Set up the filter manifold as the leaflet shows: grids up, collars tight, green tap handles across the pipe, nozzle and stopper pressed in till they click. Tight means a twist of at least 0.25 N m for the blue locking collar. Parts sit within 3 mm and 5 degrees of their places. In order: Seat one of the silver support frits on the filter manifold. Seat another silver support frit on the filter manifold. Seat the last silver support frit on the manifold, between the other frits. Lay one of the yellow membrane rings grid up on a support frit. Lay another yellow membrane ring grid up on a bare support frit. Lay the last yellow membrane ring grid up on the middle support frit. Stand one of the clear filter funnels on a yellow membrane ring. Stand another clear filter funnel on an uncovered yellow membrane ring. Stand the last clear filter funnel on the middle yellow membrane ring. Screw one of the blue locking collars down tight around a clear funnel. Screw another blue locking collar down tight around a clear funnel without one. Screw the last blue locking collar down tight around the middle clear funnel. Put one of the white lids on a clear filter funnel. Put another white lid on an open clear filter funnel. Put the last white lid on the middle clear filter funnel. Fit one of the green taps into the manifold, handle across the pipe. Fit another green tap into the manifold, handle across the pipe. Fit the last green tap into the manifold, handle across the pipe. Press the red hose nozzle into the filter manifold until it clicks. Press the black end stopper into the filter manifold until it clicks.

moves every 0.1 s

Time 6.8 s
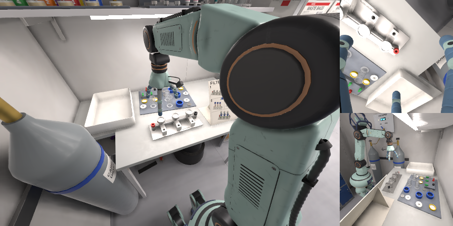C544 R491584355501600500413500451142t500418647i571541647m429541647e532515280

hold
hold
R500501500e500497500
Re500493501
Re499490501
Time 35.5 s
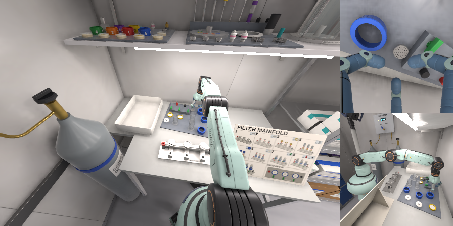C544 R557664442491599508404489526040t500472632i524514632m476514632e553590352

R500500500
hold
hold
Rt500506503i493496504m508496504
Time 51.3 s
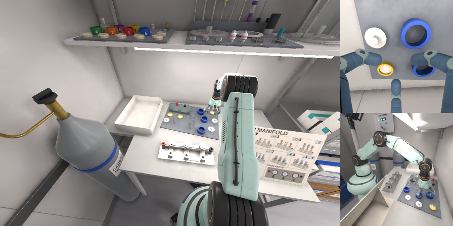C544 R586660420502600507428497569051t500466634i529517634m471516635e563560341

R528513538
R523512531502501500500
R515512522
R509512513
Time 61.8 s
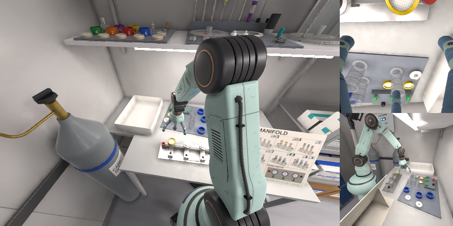C544 R510649371495599509422491562138t500423647i567539647m433538647e528524308

R508496529498513501500t500510500i491494500m509495500
R510499538498518500500t500506500i491494500m509495500
R511500543498520500500t500505500i490494500m510495500
R512500546498523501500t500505500i490495500m509495500
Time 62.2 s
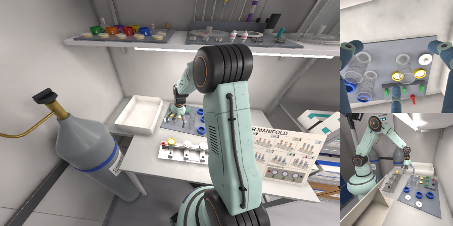C544 R514647386497600507439492579111t500435647i554531647m446531647e529530317

R512501546498524501500t500506500i490495500m509495500
R512501545498524500500t500507500i490494500m509494500
R511501544498525499500t500508500i490494500m510494500
R510502541498524499500t500508500i490494500m510494500
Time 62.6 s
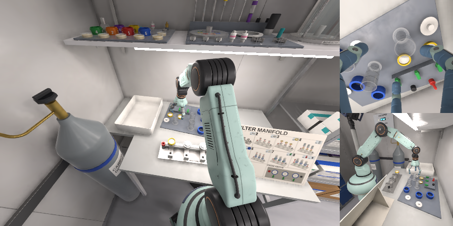C544 R519647406499600504472496596089t500443647i543525647m456525647e531542330

R509503536498522500500t500509500i490494500m510494500
R508504529498519500500t500508500i495497500m504497500
R507505522499515499500t500509500i496498500m505497500
R504506515499509499500t500511500
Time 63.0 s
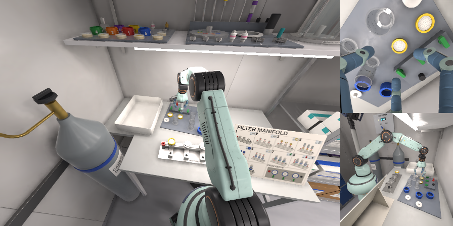C544 R523649419500600500501500600069t500453647i535520647m464520647e532555339

R502506509500504500500t500502500i494497499m506497499
R501504504t500504500i499499500m501499500
Rt500503499i497498499m504498499
Rt500509498i493496498m507496498
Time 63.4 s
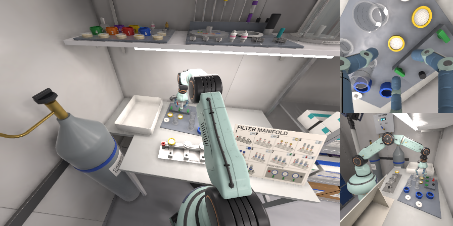C544 R523651422500600500505500600060t500459647i531518647m468518647e532558341

Rt500503500i501501500m499501500
R500502500
R501510501500502500500i505503501
R501521501500503500500
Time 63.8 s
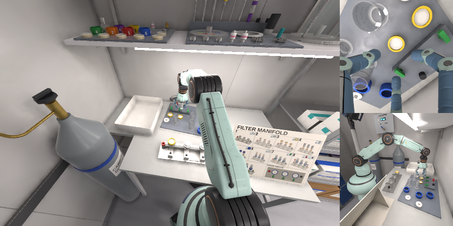C544 R523652422500600500506500600058t500462647i532518646m468518647e532559342

R501532501500503500500
R501539500500503500500
R501539500
R500534500
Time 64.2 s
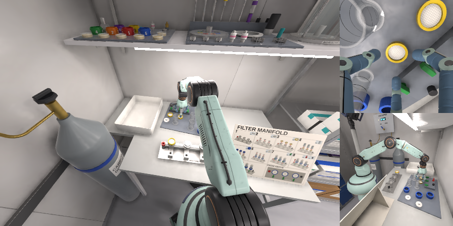C544 R524668422500600500510500600059t500462647i533519646m467519647e532567345

R500525500
R500518499
R500509500
hold
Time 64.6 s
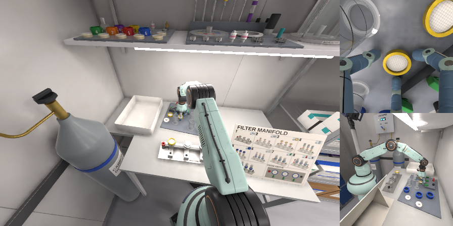C544 R524676422500600500510500600059t500462647i533519646m467519646e532571347

hold
hold
Rt500512500i490494500m510494500
Rt500505499i494497499m506497499
Rt500510497i488493496m513493496
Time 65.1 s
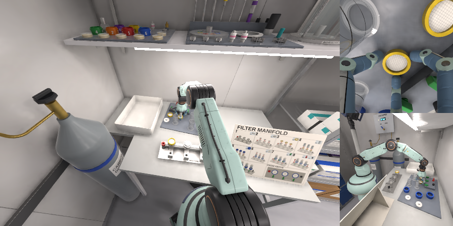C544 R524676422500600500510500600047t500469647i527516646m472516647e532571347

Rt500514495i482490493m518490493
hold
Ri486492495
R500495499
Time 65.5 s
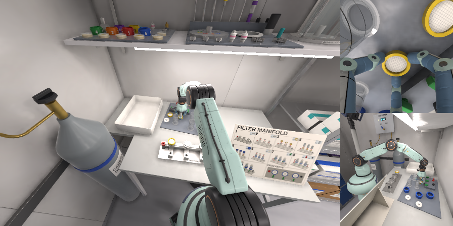C544 R524676422500600500510500600040t500472646i524514645m476514645e532571347

R500487499i486491494
R501474496500498500500
R503462491500494500500
R507455481500489500500
